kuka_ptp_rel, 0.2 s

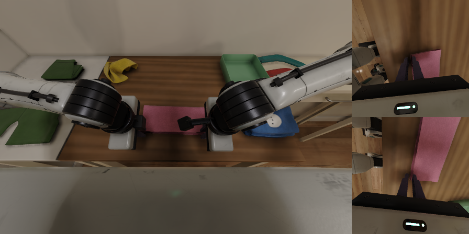R joints 98 32 -101 141 76 -86 21, 312 -103 28, 25 -1 -97, 97 -1 25, 14. L joints 80 38 -85 143 70 -99 12, 316 125 29, 26 0 -97, 97 0 26, 14. Torso joints 268. Base. Head 0 58. Camera 139 0 422, 53 0 -85, 0 -100 0

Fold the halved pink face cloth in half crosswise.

R: PTP_REL {A1 0.53, A2 0.28, A3 1.21, A4 -0.26, A5 2.68, A6 -0.02, A7 -0.82}
L: PTP_REL {A1 0.55, A2 -0.03, A3 1.16, A4 -0.24, A5 2.68, A6 -0.22, A7 -0.16}
